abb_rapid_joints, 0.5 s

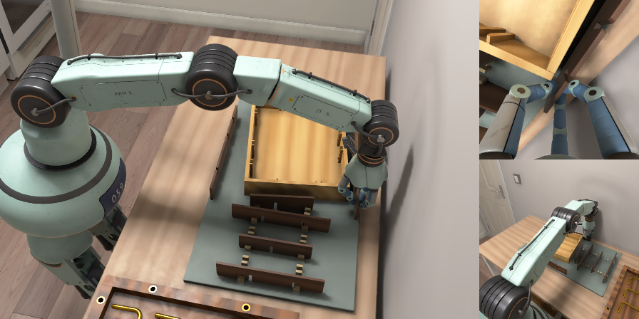R joints -4 67 38 0 71 -1, 690 49 47, -1 0 -100, 100 8 -1, 0, tips 0 -10 146, 5 5 145, -5 5 146. Torso joints 312. Base. Camera 578 -768 1024, -14 67 -73, 98 21 0
MoveAbsJ [-3.9,67.0,37.9,-0.1,70.7,-0.5], vmax, fine, tool0;
g_MoveTo 0.5;
Set_thumb [0.0,-10.4,145.7];
Set_index [5.2,5.0,145.2];
Set_middle [-5.1,5.0,145.5];
Set_torso [311.8];
Set_base [0.0,0.0,0.0];

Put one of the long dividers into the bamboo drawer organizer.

MoveAbsJ [-2.2,64.2,36.8,5.2,74.8,-3.6], vmax, fine, tool0;
g_MoveTo 39.5;
Set_thumb [0.0,19.6,124.7];
Set_index [-27.2,-16.2,111.7];
Set_middle [28.1,-16.1,110.9];
Set_base [-0.1,0.0,0.0];
